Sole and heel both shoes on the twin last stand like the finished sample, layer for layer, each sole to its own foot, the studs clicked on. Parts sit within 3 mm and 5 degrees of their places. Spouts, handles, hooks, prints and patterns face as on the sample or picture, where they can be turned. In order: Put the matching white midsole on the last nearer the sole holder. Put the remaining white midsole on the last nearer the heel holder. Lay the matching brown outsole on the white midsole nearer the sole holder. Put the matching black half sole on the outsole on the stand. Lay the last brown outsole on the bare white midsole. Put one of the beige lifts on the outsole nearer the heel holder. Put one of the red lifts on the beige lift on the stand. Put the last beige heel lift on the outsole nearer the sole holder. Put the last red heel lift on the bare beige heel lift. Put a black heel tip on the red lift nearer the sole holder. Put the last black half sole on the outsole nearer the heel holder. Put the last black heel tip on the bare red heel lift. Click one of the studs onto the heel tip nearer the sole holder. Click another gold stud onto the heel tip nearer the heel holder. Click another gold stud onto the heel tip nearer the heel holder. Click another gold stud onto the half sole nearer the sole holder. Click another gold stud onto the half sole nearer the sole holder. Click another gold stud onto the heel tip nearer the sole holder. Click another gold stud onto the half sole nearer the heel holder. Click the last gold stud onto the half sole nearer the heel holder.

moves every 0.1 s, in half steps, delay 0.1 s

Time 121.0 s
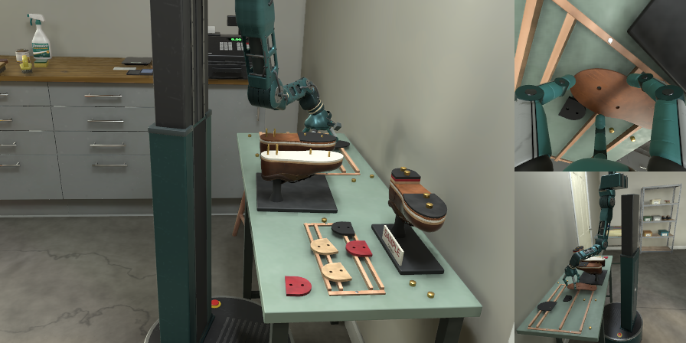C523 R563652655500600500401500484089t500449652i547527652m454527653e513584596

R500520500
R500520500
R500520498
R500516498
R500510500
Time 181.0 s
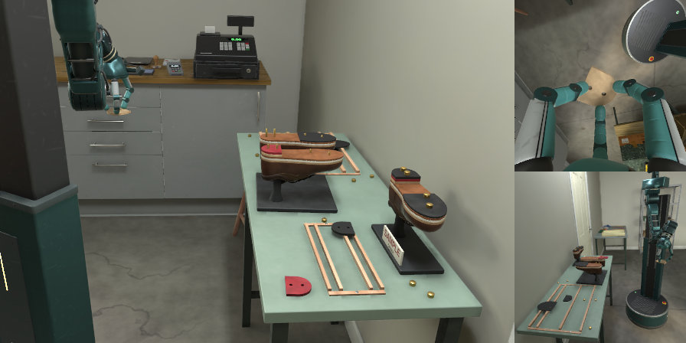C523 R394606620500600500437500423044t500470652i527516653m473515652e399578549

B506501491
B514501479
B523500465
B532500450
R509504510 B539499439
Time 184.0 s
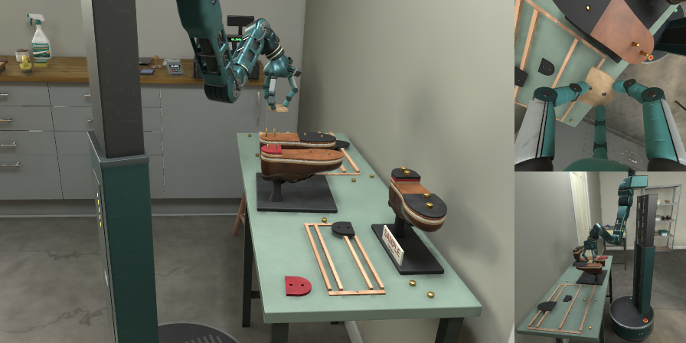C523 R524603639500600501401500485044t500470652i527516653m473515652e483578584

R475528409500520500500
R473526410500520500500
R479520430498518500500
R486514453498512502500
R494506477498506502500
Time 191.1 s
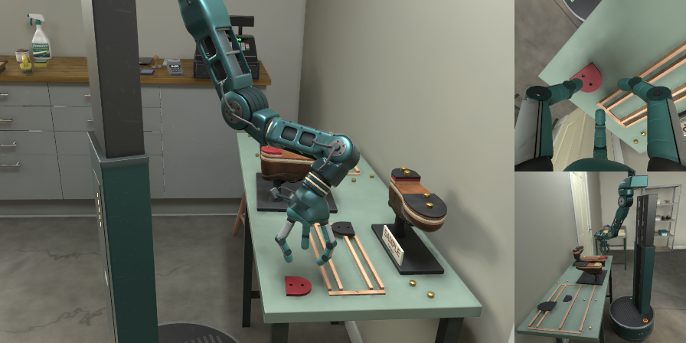C523 R536647478500600500592500540062t500461652i534519653m466520652e500577522

R490514478500520500500
R494506489500510500500
hold
hold
hold
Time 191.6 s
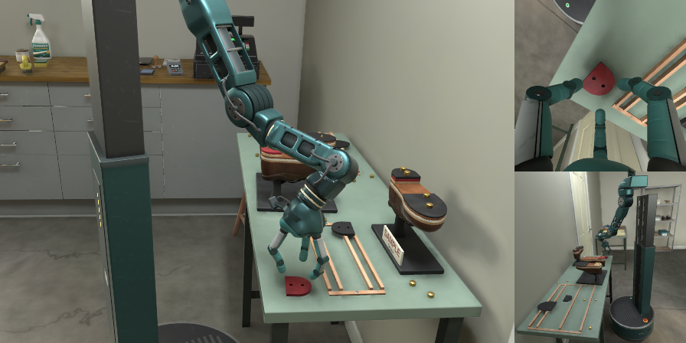C523 R533652472500600500598500522062t500461652i534519653m466520652e502574517

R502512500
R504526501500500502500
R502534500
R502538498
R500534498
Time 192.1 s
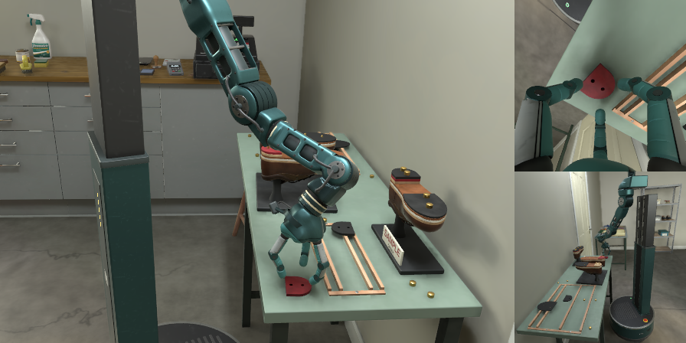C523 R533656473499600500597501522062t500461652i534519653m466520652e505572515

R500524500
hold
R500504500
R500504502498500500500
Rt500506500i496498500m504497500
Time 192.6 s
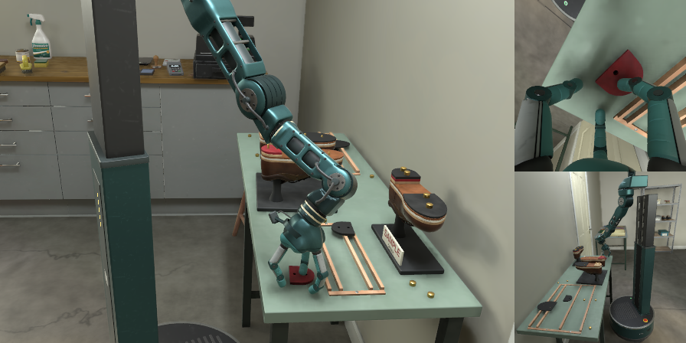C523 R534661472500600500597500522061t500461652i533519652m466520652e509567512

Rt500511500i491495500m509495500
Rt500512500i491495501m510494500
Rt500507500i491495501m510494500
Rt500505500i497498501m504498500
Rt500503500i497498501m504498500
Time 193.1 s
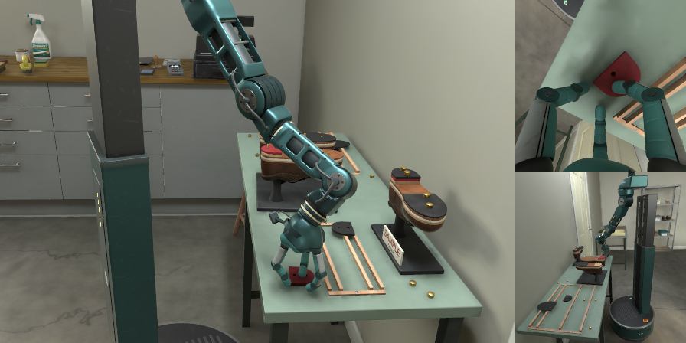C523 R534661472500600500597500522039t500473653i524514652m476514652e508568512

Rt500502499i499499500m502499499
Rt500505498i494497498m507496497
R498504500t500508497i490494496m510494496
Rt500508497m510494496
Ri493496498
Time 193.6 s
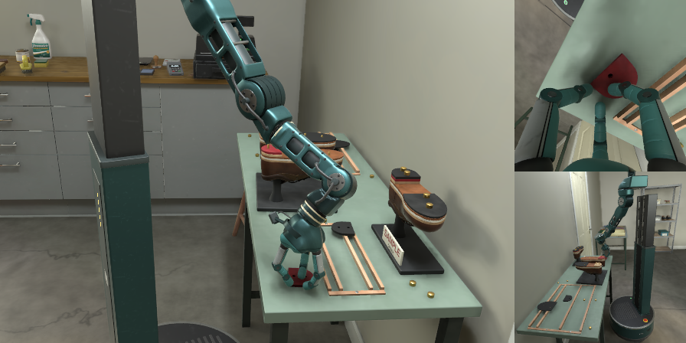C523 R534662472500600500597500522024t500479651i518510650m483510650e508568512

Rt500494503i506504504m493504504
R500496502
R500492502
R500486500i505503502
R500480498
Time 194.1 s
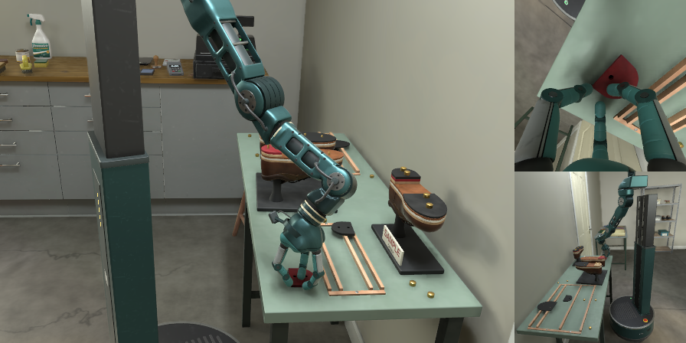C523 R533661473500600499598500522028t500477652i519511652m481511652e508569513

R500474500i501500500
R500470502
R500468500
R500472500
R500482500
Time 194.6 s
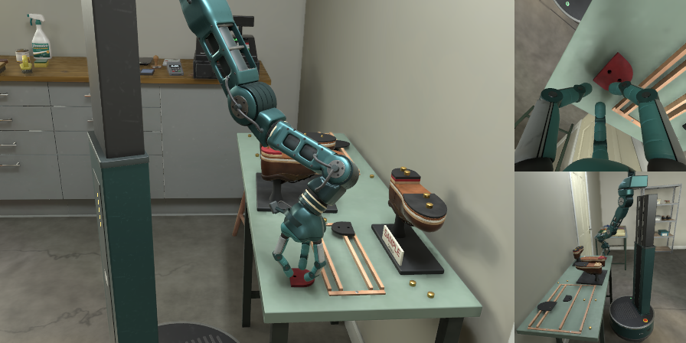C523 R534654472500600499597500522031t500476653i521512653m480512653e504573516

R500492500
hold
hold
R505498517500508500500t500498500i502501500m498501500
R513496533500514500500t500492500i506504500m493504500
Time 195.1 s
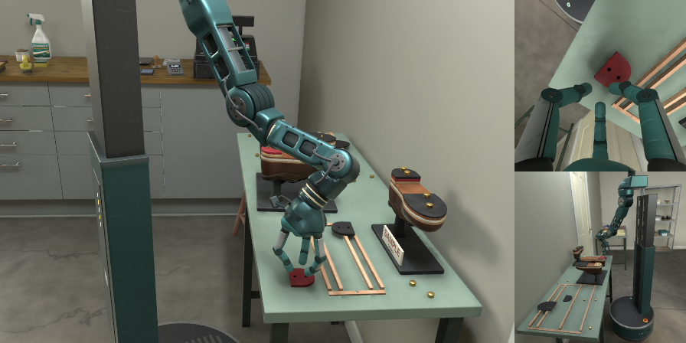C523 R533651472500600500597500522031t500476653i521512653m480512653e503574517

R513500541502516500500t500487500i511506500m488507500
R512504537502516500500t500487500i511506500m488507500
R507504521
R503502509
hold
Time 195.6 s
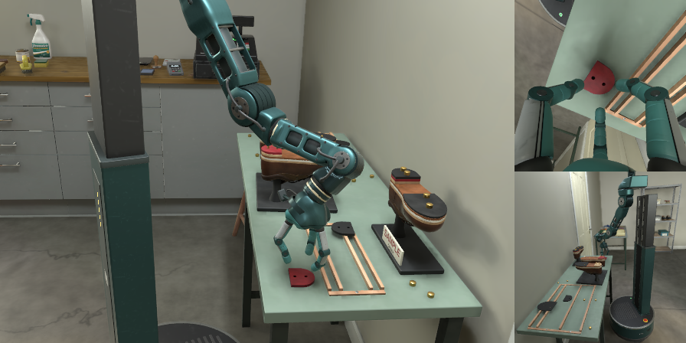C523 R536652481499600500599501510058t500462653i532518653m468519653e504574520

hold
R500512500
R500526498
R500534498
R500536498
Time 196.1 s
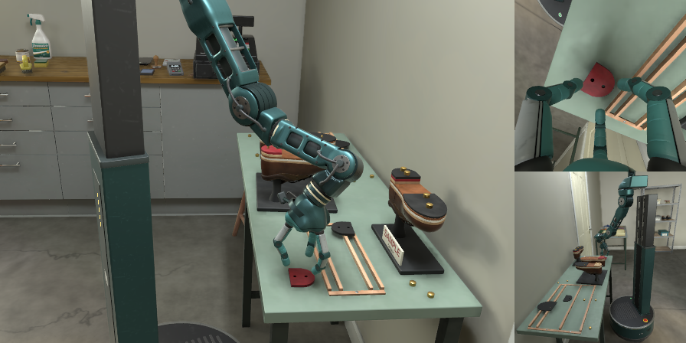C523 R536654481499600500599501511061t500461653i533519653m466520653e505573519

R500534500
R500524500
R500512500
hold
hold
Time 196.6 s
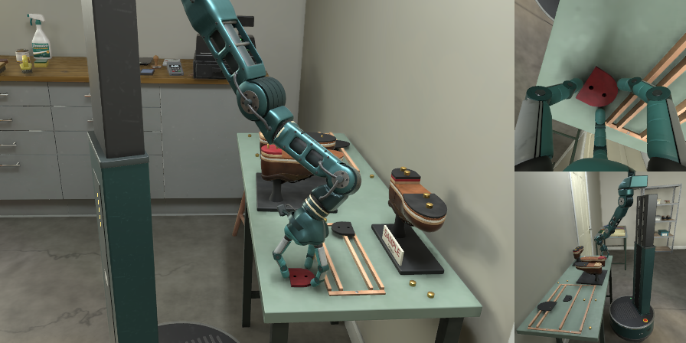C523 R536662480499600500599500510061t500461653i533519653m466520653e509569516

R500500500t500504500i497498500m503498500
Rt500509500i492496500m508496500
Rt500513500i489494500m511494500
Rt500512500i489494500m511494500
Rt500502498i497498498m503498498
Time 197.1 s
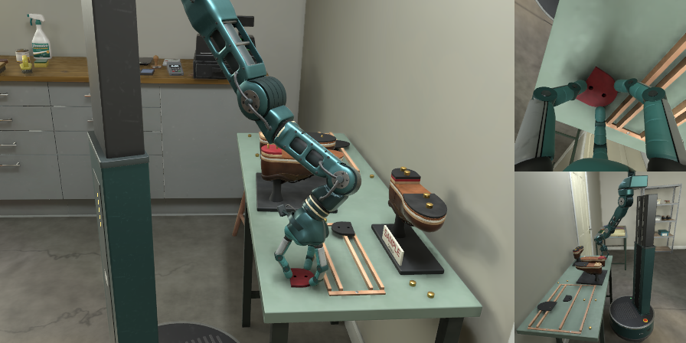C523 R536662480500600500599500510050t500468653i529517653m471517653e509569516

Rt500507497i490494496m509495496
Rt500509496i488493495m511494495
R500500502t500510497i487492495m512493495
R498496502i486492495m513492495
R498490500
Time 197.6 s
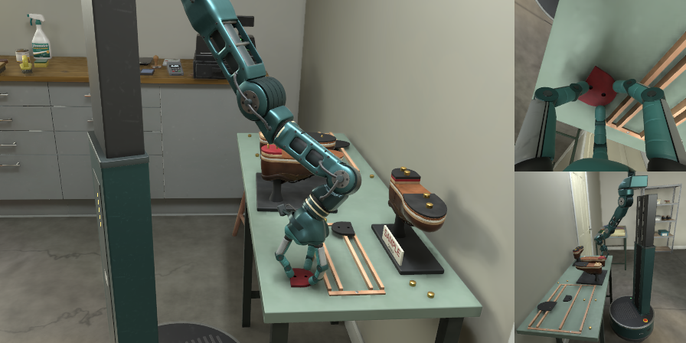C523 R537661481500600500599500510044t500471652i527516653m473515652e509569516

R500484500
R500478500
R500474500
R500472500
R500472500
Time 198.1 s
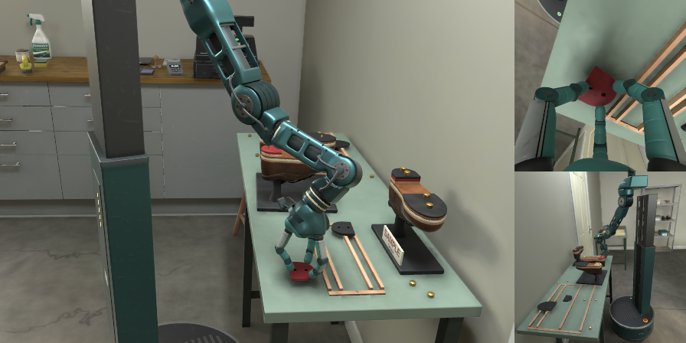C523 R536656480500600500599500510044t500471652i527516653m473515652e506572518

R500478502
R500484502
R500490500500500498500
hold
hold
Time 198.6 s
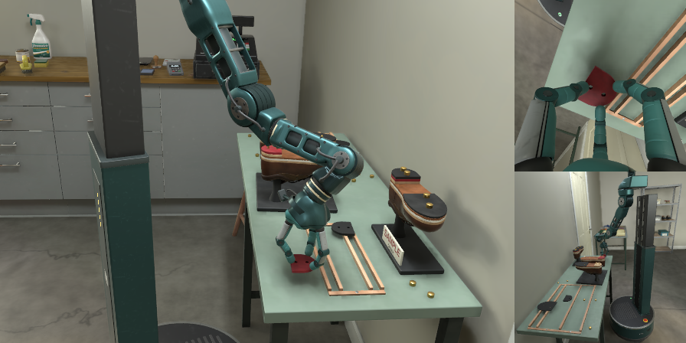C523 R536652481500600500599500510044t500471652i527516653m473515652e503574520

hold
R500498500500494500500
R500494500500486500500
R502490502500476500500
R501486504498468500500
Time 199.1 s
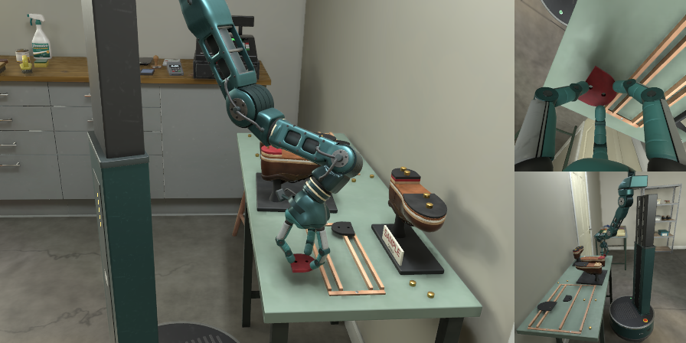C523 R536651480500600501599500517044t500471652i527516653m473515652e503575521

R501482508498464500500
R500480510500462502500
R502480512500462502500
R504480515500462500500
R503480517500464500500
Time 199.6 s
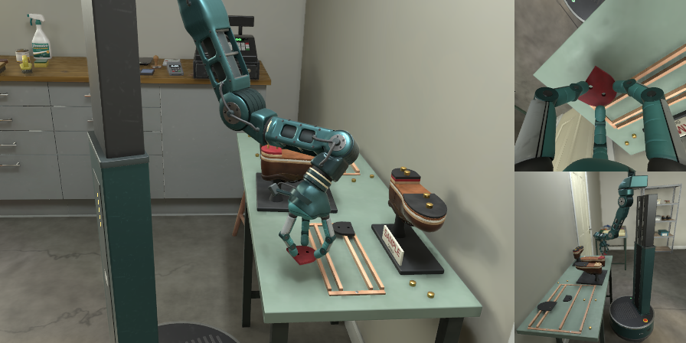C523 R537646483500600500587500549044t500471652i527516653m473515652e498579527

R503478519500464500500
R503476521500462500500
R502474525500462500500
R502474527500462500500
R503474529500462498500
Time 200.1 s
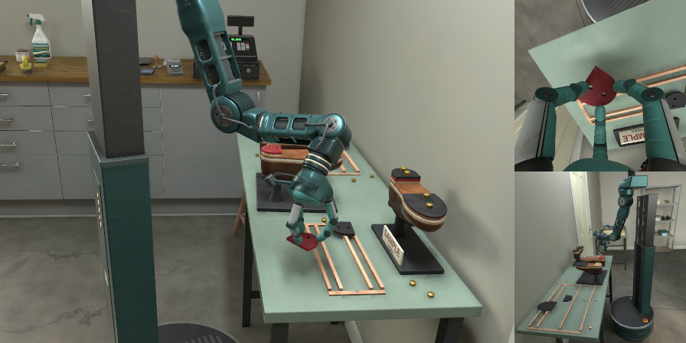C523 R538640488500600500566500575044t500471652i527516653m473515652e492583533

R503474531500464500500
R503474533500464500500
R504472535500462500500
R504472539502462500500
R501472543502462500500
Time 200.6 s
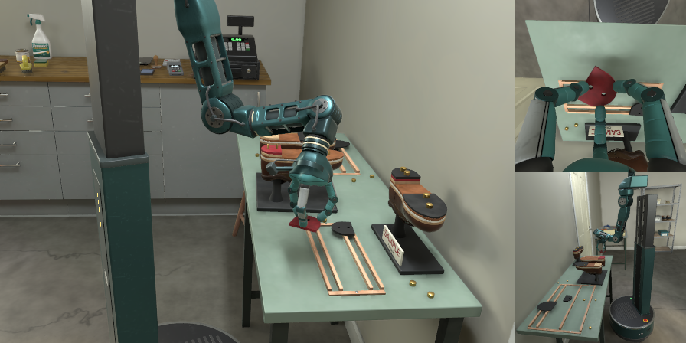C523 R539632497500600500536500593044t500471652i527516653m473515652e486585539

R501472543500464500500
R501470545500464500500
R502470547500462500500
R502472551502462498500
R499472553502462500500
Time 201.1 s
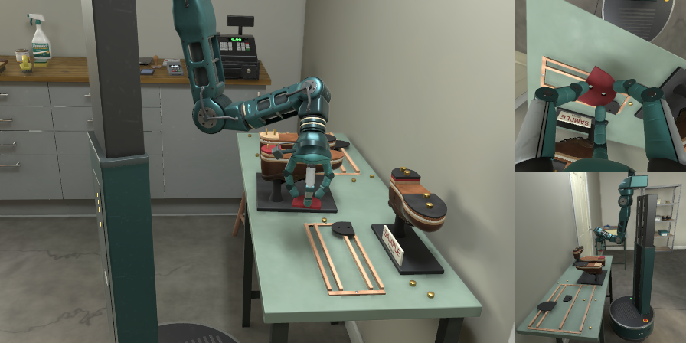C523 R539625509500600499503501600044t500471652i527516653m473515652e480587544

R499470557500462500500
R498470559500464500500
R498472562502464500500
R495472564502462500500
R495474566502462500500
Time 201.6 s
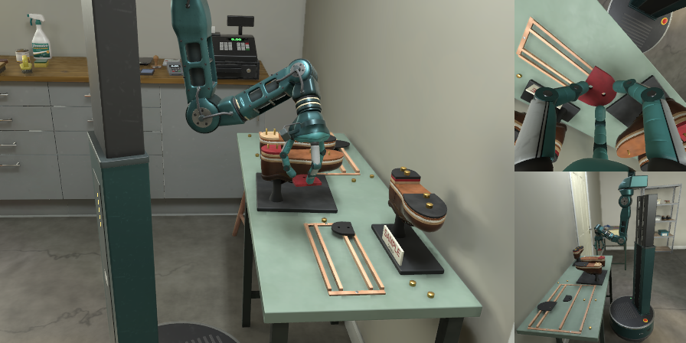C523 R538617525500600500469500595044t500471652i527516653m473515652e474588547

R495474568502464500500
R492474572502464500500
R492476574500462500500
R491478578500462500500
R491478580502462500500
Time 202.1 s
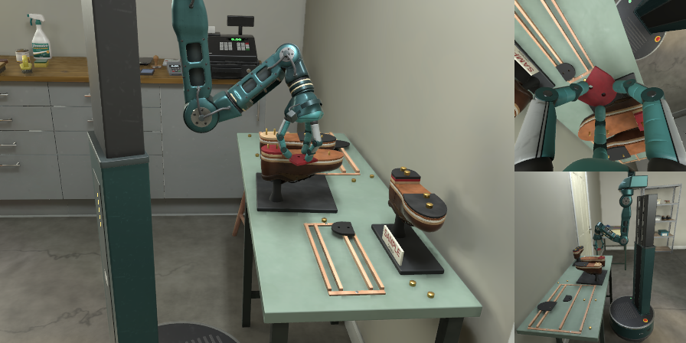C523 R536610543500600499438501579044t500471652i527516653m473515652e471588548

R488480581502462500500
R486482585502464500500
R483486588502464500500
R483488590502462500500
R480492592502462500500
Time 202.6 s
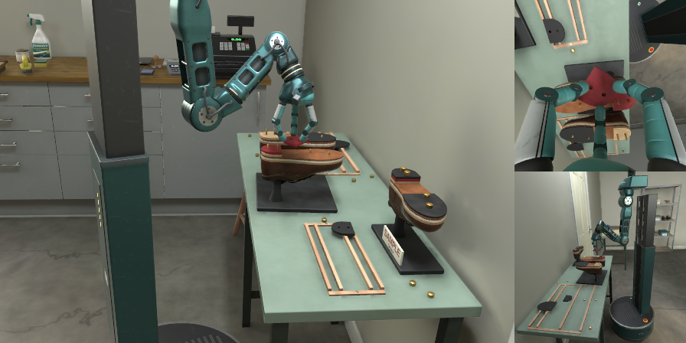C523 R533606566500600499415500553044t500471652i527516653m473515652e471588550

R478494596502462500500
R475500597502464500500
R476502591502466502500
R484502558502478502500
R494502521502492500500
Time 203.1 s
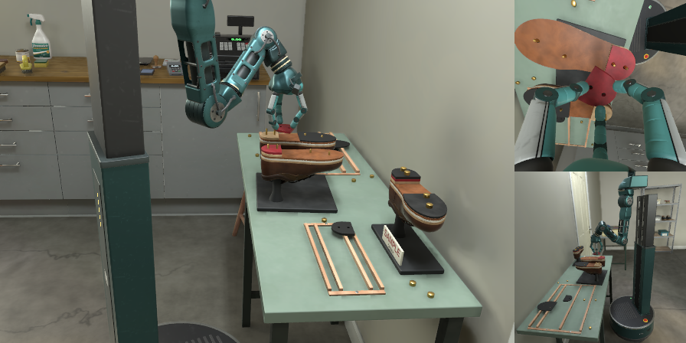C523 R527605590500600500403500523044t500471652i527516653m473515652e474587556

hold
R500500498
R499500506502498500500
R487506542500484500500
R474512581500472500500
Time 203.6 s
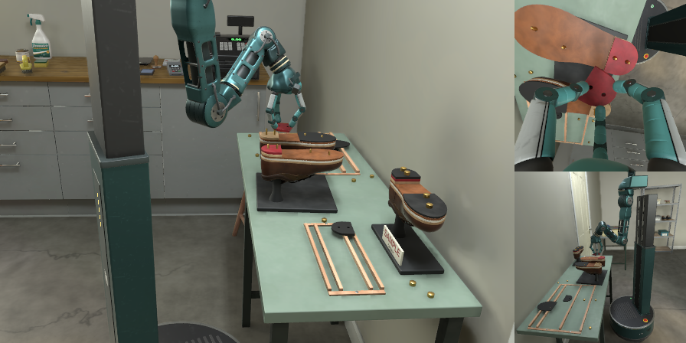C523 R526605592500600501402500520044t500471652i527516653m473515652e474587556

R468518596500466500500
R469520590500468500500
R474518571502474500500
R482514548502482500500
R490508523
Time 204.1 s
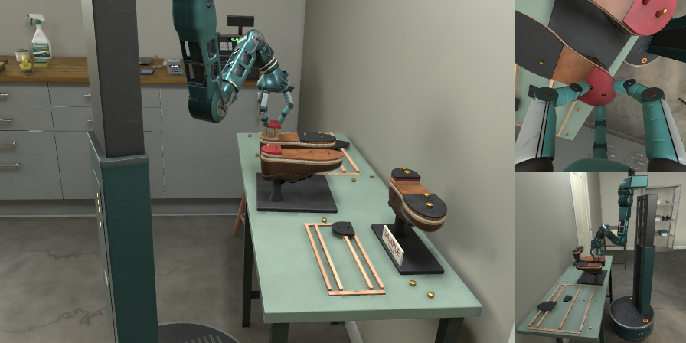C523 R519610614500600500400500494044t500471652i527516653m473515652e474586563

hold
hold
hold
R500506498
R500514498500502498500
R500518498
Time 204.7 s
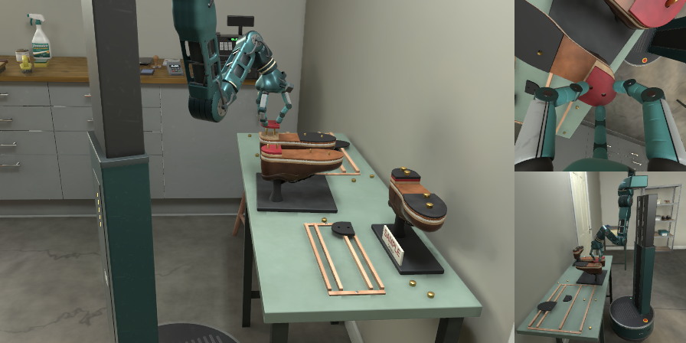C523 R518611616500600500400500492044t500471652i527516653m473515652e474586563

R498516500
R498510500
hold
hold
hold
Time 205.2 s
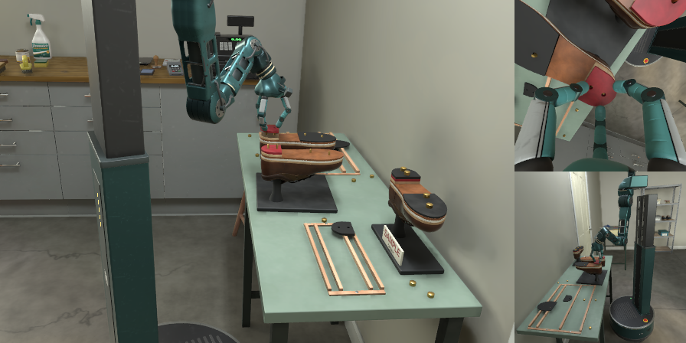C523 R518614616500600500400501493044t500471652i527516653m473515652e473587562

R502508500
R500516500
R500518500
R500516500
R500512500t500505498i491495497m508495497
R500506500t500497499i500500498m500500499
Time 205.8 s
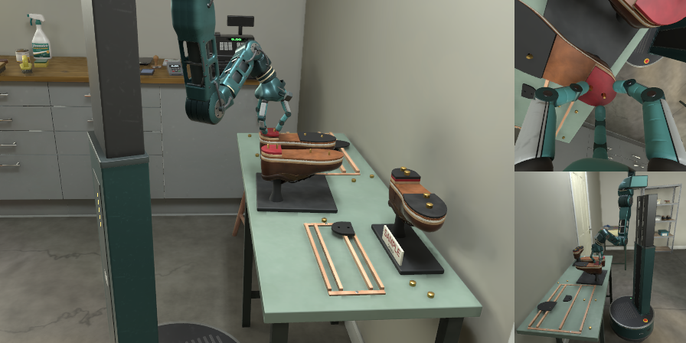C523 R518617616501600500400501493044t500471652i527516653m473515652e473587560

Rt500491500i506503499m494504500
Rt500490501i507504500m493504500
Ri507504501
Rt500497500
R500498498i501501500
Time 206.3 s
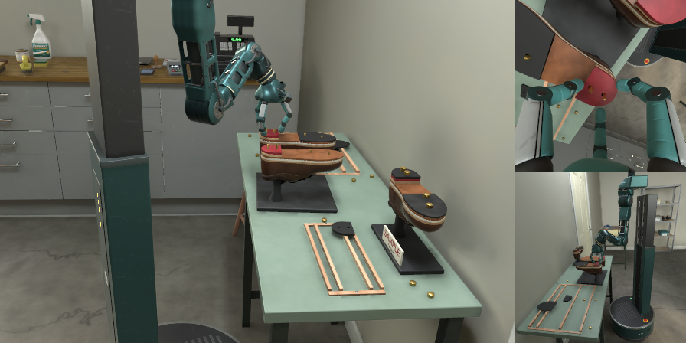C523 R518618616500600500400501493059t500462653i533519652m467519652e472587560

R500484498500504500500
R503468492500508500500
R515458470500520500500
R530458444500530500500
R541466424500536500500
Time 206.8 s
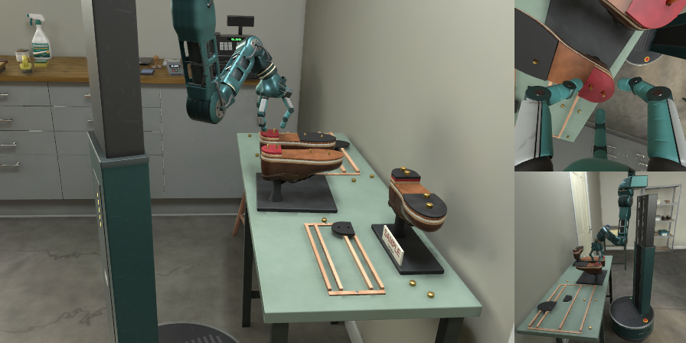C523 R519613613501600500400501500062t500461652i534520652m466519652e474587561

R546474410500538502500
R549482405500538502500
R549488405498540500500
R546496408498540500500
R545500412498538500500
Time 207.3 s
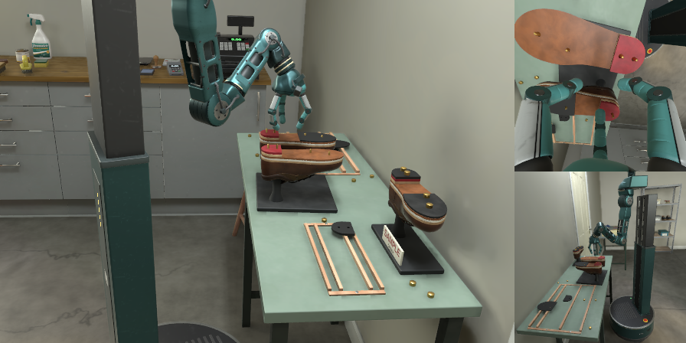C523 R530607593500600501405499530062t500461652i534520652m466519652e476587558

R545504416498538500500
R544506422498538500500
R541512428498538500500
R538516431498538500500
R537518435498538500500
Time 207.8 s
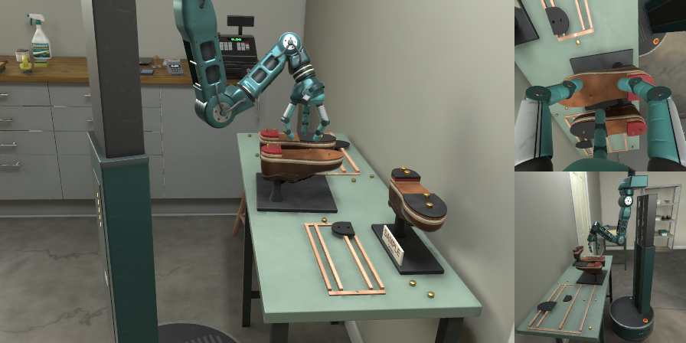C523 R542608569500600501423499564062t500461652i534520652m466519652e480587555

R537520439498538500500
R534526443498540498500
R533530447498540498500
R530532452498538500500
R530534456500538500500
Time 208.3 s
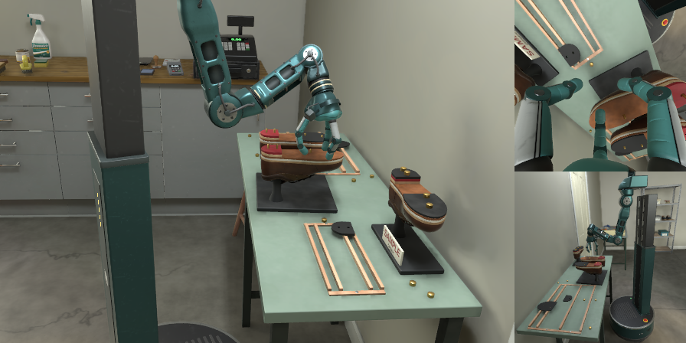C523 R552614553500600501451500587062t500461652i534520652m466519652e486586553

R527538460500538500500
R526540464498538500500
R526542468498538500500
R525546472500538500500
R523550473500538500500
